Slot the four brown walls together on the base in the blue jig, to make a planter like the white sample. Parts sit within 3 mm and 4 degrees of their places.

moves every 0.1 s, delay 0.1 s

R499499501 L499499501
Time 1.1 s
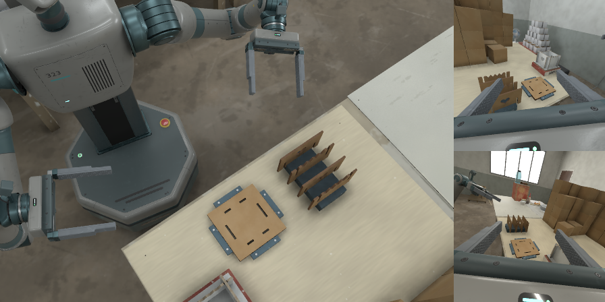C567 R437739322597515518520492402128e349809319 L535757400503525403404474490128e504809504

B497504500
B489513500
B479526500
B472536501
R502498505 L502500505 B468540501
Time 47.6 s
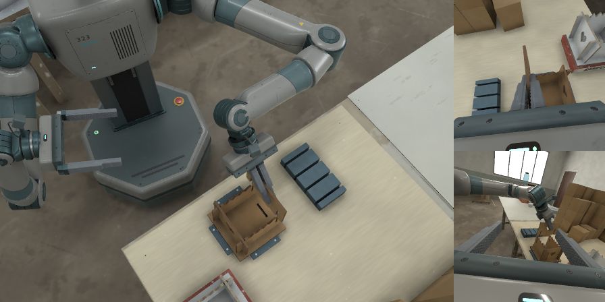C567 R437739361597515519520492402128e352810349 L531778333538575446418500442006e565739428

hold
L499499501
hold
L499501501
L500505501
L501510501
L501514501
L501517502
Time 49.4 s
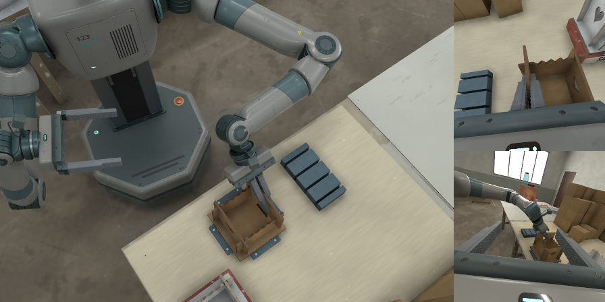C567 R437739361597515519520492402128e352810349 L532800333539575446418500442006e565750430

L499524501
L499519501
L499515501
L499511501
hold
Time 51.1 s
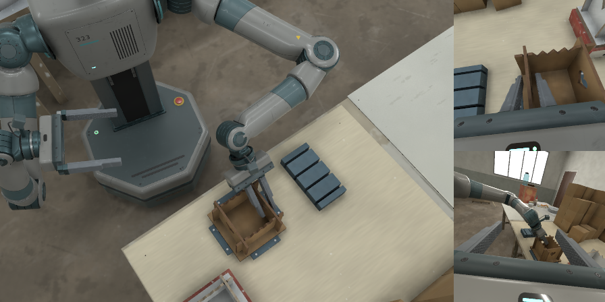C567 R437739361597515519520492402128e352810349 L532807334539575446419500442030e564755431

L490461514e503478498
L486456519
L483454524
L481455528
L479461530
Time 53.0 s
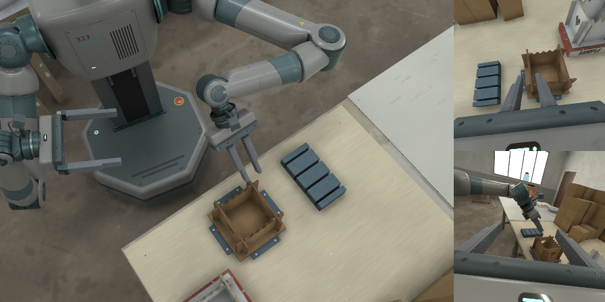C567 R437739361597515519520492402128e352810349 L519779351539575446419500442030e566741429

done
